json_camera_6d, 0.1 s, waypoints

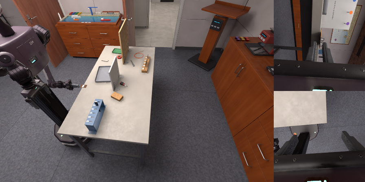R -580 52 808, 3 66 75, -13 74 -65, 110. L -644 -55 1430, 99 6 -11, -4 -67 -74, 14. Base. Camera 1006, -4 -67 -75
{"right": {"position": [-0.580, 0.052, 0.808], "rotation": [0.991, 0.074, -0.111, -0.129, 0.745, -0.655], "gripper": 0.110}, "left": {"position": [-0.644, -0.055, 1.430], "rotation": [0.124, -0.742, 0.659, -0.041, -0.667, -0.744], "gripper": 0.014}, "base": [0.000, 0.000, 0.000]}

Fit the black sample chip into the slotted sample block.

{"right": {"position": [-0.580, 0.052, 0.808], "rotation": [0.991, 0.074, -0.112, -0.129, 0.744, -0.655], "gripper": 0.110}, "left": {"position": [-0.619, -0.055, 1.426], "rotation": [0.124, -0.742, 0.658, -0.041, -0.667, -0.744], "gripper": 0.014}, "base": [0.000, 0.000, -0.001]}
